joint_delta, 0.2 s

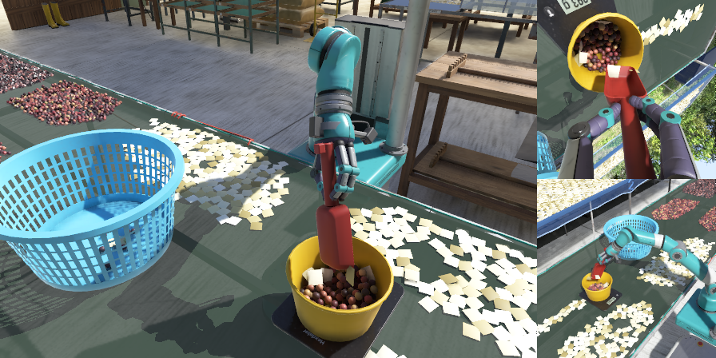R joints -28 42 38 -16 72 -62, 593 305 244, 52 35 -78, 20 84 51, 11, tips 0 -13 121, 10 10 122, -10 15 122. Torso joints 507. Camera 1053 545 608, -65 -52 -55, -62 79 -2

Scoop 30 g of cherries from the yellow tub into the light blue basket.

R492508492486502456489t500526485i500485493m500471484
